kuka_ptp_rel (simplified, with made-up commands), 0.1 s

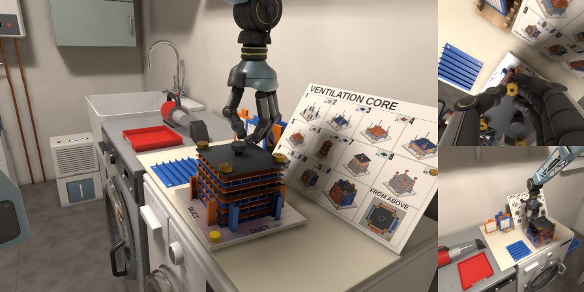R joints -5 28 -22 109 14 46 56, 662 -134 178, 1 0 -100, 16 -99 0, 20, tips 0 -20 175, 30 14 176, 0 24 179, -30 14 176. Torso joints 529. Base. Camera 92 -519 402, 71 60 -36, 65 -76 3

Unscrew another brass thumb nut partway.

PTP_REL {A1 1.93, A2 -0.29, A3 2.41, A4 0.01, A5 -1.50, A6 -0.17, A7 -8.89}
GRIP(5.2)
